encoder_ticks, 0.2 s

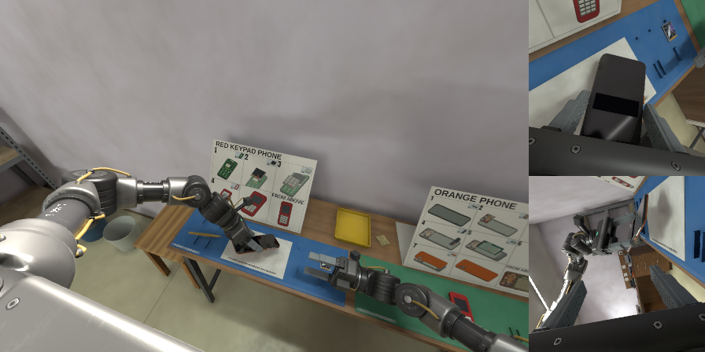R joints 36 31 -79 78 -13 42 -57, 441 -15 124, 0 100 0, 0 0 -100, 88. L joints 56 45 -88 96 -41 -5 -96, 481 181 77, 11 -55 -83, -71 -62 32, 74. Torso joints 837. Camera 128 26 774, 68 23 -70, 32 -95 0
2458,2397,1147,2937,1902,2531,1397,88,2681,2558,1052,3144,1579,1991,959,74,837

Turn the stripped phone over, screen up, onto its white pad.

2457,2398,1147,2938,1902,2531,1397,88,2683,2554,1034,3127,1601,2009,841,64,837
